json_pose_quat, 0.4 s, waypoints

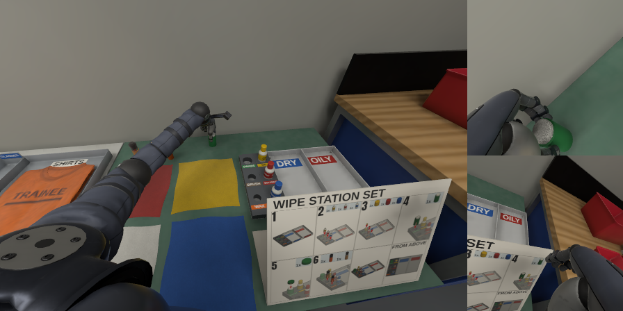R 390 -290 332, 0 0 -100, 100 0 0, 96, tips 15 -12 123, 21 106 124, 4 106 125, -13 107 122, -28 104 102. L 690 404 54, 0 0 -100, -92 -40 0, 33, tips 15 -23 124, 24 -72 125, 6 -71 125, -10 -40 62, -21 -40 56. Base. Head 24 44. Camera 125 33 566, 66 29 -69, 41 -91 0
{"right": {"position": [0.390, -0.290, 0.332], "rotation": [0.000, -0.707, -0.707, 0.000], "gripper": 0.096, "thumb": [0.015, -0.012, 0.123], "index": [0.021, 0.106, 0.124], "middle": [0.004, 0.106, 0.125], "ring": [-0.013, 0.107, 0.122], "little": [-0.028, 0.104, 0.102]}, "left": {"position": [0.690, 0.404, 0.054], "rotation": [0.001, 0.836, -0.549, -0.002], "gripper": 0.033, "thumb": [0.015, -0.023, 0.124], "index": [0.024, -0.072, 0.125], "middle": [0.006, -0.071, 0.125], "ring": [-0.010, -0.040, 0.062], "little": [-0.021, -0.040, 0.056]}, "base": [0.000, 0.000, 0.000], "head": [0.419, 0.767]}

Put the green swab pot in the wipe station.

{"left": {"position": [0.690, 0.404, 0.058], "gripper": 0.019, "thumb": [0.016, -0.041, 0.120], "index": [0.023, -0.062, 0.123], "middle": [0.006, -0.062, 0.122], "ring": [-0.010, -0.041, 0.057], "little": [-0.021, -0.041, 0.053]}, "head": [0.417, 0.767]}
